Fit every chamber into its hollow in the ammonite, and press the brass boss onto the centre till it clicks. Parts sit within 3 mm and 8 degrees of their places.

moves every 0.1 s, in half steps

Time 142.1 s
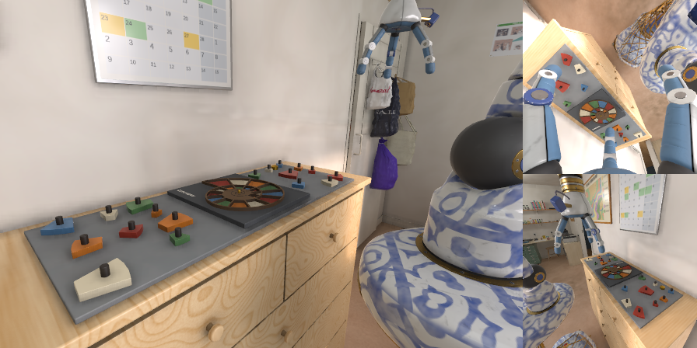C515 R578480420499600501468500405142t500418647i571541647m429541647e619440353

hold
R496500498t500506500i495497500m505497500
R489502495500502500500t500512500i490494500m510494500
R478504488500504500500i490494500m510494500
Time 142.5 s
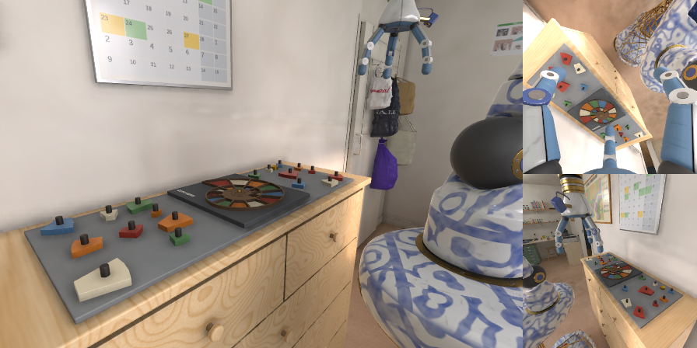C515 R576480419499600501467500406131t500427647i563537647m437537647e619439353

R465506483500506500500t500509499i491495499m509495499
R453510476500508500500t500506500i491495500m509495500
R441516469500510500500t500505500i490495500m510495500
R431522464500512500500t500506500i490494500m510494500
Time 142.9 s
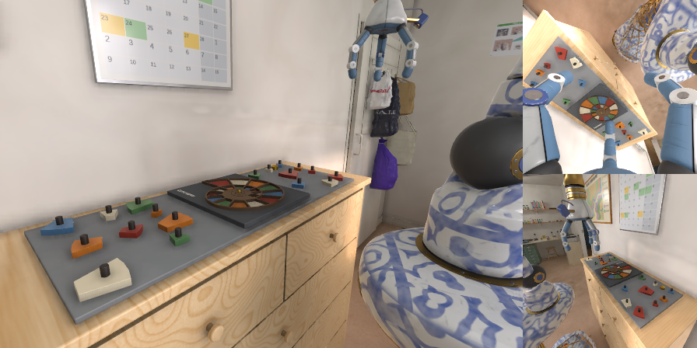C515 R566483414500600501462501408109t500435647i552531647m448531647e616438352

R423526460500514500500t500507500i490494500m510494500
R413532457500516500500t500508500i490494500m510494500
R408536453498516501500t500508500i490494500m510494500
R405542451498516501500t500508500i490494500m510494500
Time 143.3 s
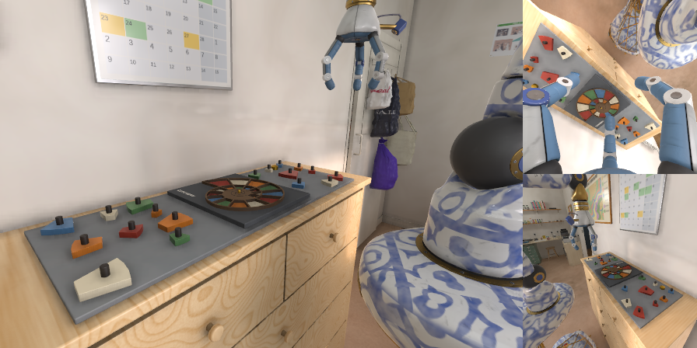C515 R548490405501600500451501413084t500444647i541524647m459524647e609436351

R402546450499518503500t500508500i490494500m510494500
R399550449501518502500t500509500i489494500m511494500
R398552448501518502500t500509500i489494500m511494500
R400556447498518501500t500512500i489494500m511494500
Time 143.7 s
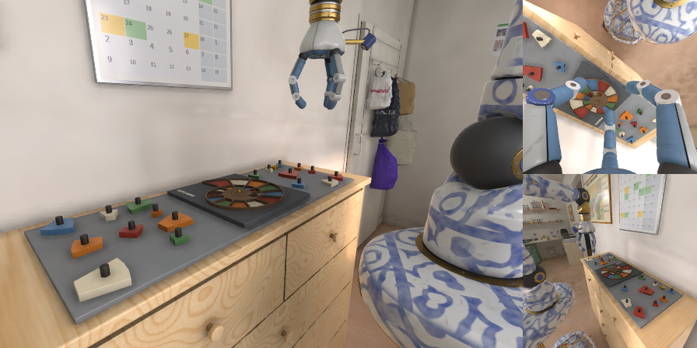C515 R527500394501600501440501420059t500455647i529517647m471517647e597433351

R403558449499516503500t500512500i489494500m511494500
R407558454499516503500t500512500i490494500m510494500
R411558456499516503500t500512500i495497500m505497500
R419554458499514503500t500512500i496497500m504498500
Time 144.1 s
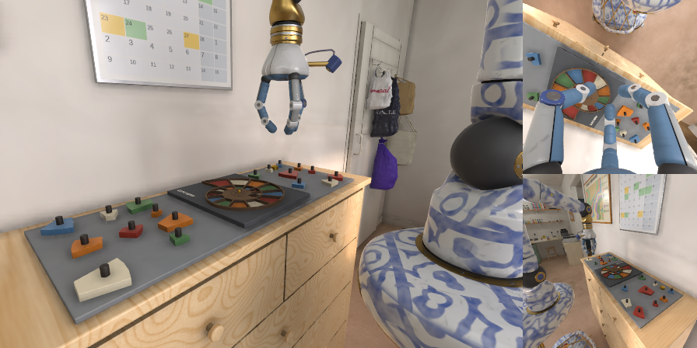C515 R508513384501600500432501427034t500470647i519511647m481511647e582433350

R427552462501512502500t500510500i499499500
R437546467501510502500t500510496i484491493m516491493
R447540475499510503500t500502500i499500500m501499500
R461530481499508503500t500506498i493496497m507496497
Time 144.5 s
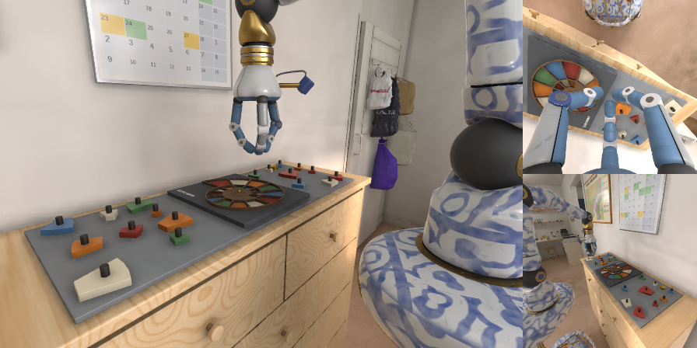C515 R496522378501600500426500433016t500479645i512507645m488507645e569435349

R473518489t500500502i507504503m493504503
R486510493
Ri505503502
R500500500
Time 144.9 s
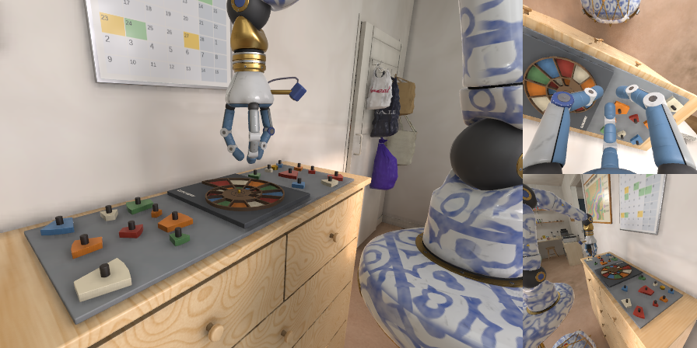C515 R493524376500600500426500433023t500480647i517510647m483510647e565435348

R500498500500502500500
hold
R500500500500500500500
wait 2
B500498495
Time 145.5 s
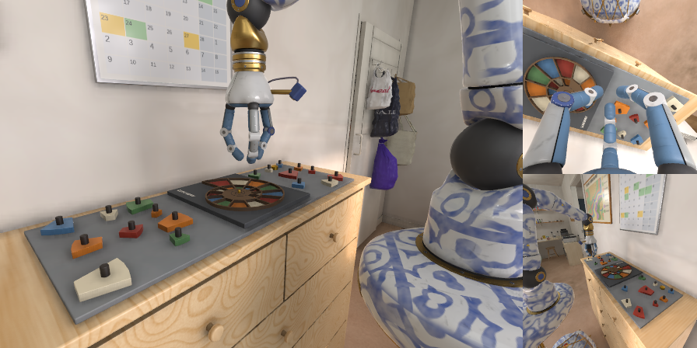C515 R493524376500600500425500434024t500480647i517510647m483510647e565435348

B501491483
B502482467
B502474451
B502468439
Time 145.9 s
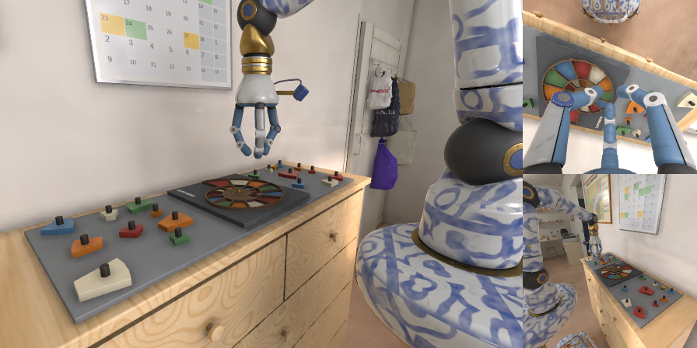C515 R498524392500600500420500440024t500480647i517510647m483510647e567435358

B501464431
B502462429
B502462430
B502466436
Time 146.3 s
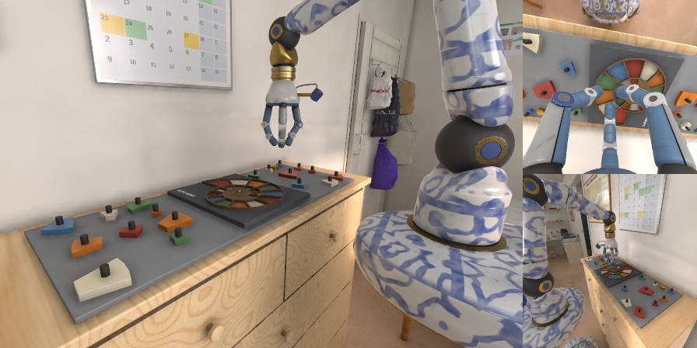C515 R515524426500600500410500457024t500480647i517510647m483510647e576435379

B501472446
B501479459
B501488476
hold
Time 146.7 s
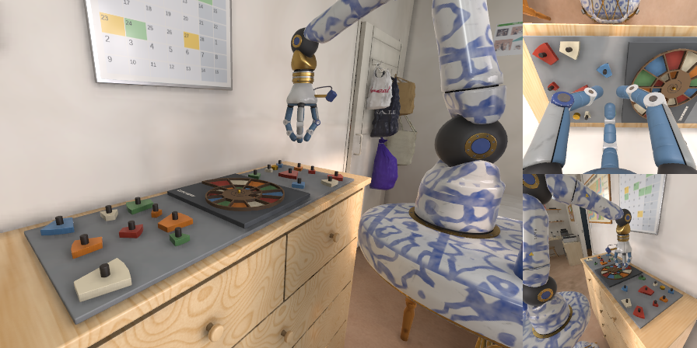C515 R529524445500600500405500469024t500480647i517510647m483510647e583435390

hold
hold
hold
R505504511
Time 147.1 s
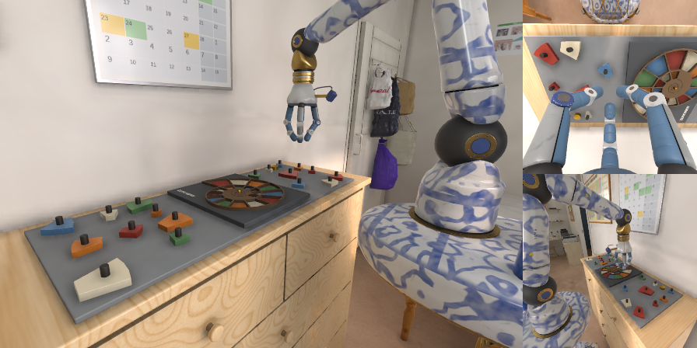C515 R529524444500600500405500469024t500480647i517510647m483510647e583435390

R511512524
R522524548
R533536572
R540546593
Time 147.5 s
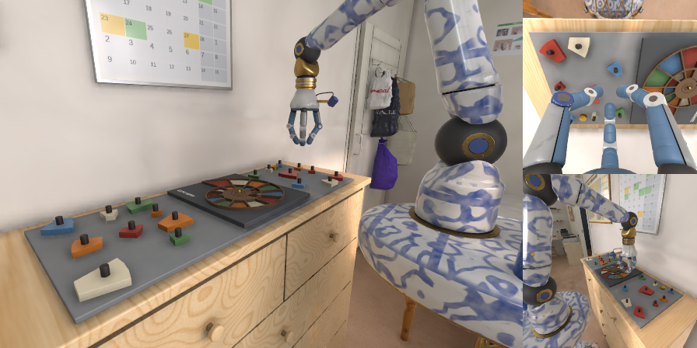C515 R532527451500600500405500469024t500480647i517510647m483510647e579437394

R550554611
R554556618
R552556614
R544548598
